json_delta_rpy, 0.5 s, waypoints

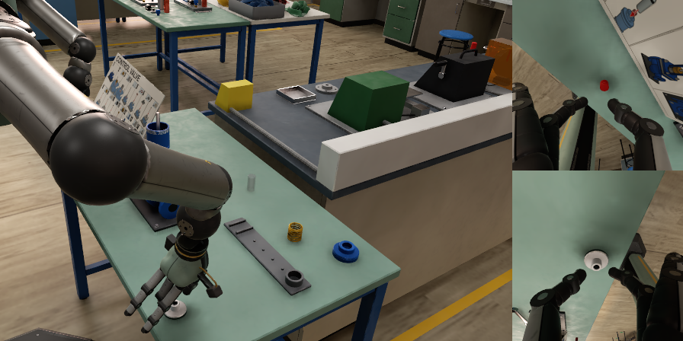R 303 -387 57, -6 24 -97, -97 -26 0, 33, tips 0 -26 145, 23 97 134, 0 24 147, -23 102 129. L 301 291 53, -14 -9 -99, 70 -71 -4, 29, tips 0 24 145, 23 -100 131, 0 -22 146, -23 -103 129. Base. Camera -9 -1039 778, 51 70 -50, 83 -56 7

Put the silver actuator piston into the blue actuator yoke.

{"right": {"position": {"x": 1.0, "y": 8.6, "z": -19.8}, "thumb": {"thumb_x": 0.0, "thumb_y": -0.3, "thumb_z": 0.1}, "index": {"index_x": 0.0, "index_y": 5.8, "index_z": -4.6}, "middle": {"middle_x": 0.0, "middle_y": -0.1, "middle_z": 0.1}, "ring": {"ring_x": 0.0, "ring_y": 0.3, "ring_z": 0.0}}, "left": {"position": {"x": 0.1, "y": -0.1, "z": 0.0}, "thumb": {"thumb_x": 0.0, "thumb_y": 0.7, "thumb_z": -0.3}, "index": {"index_x": 0.0, "index_y": -3.1, "index_z": -3.1}, "middle": {"middle_x": 0.0, "middle_y": -0.4, "middle_z": 0.1}, "ring": {"ring_x": 0.0, "ring_y": 0.6, "ring_z": 0.2}}, "base": {"forward": 0.0, "left": 0.1, "turn_left": 0.0}}
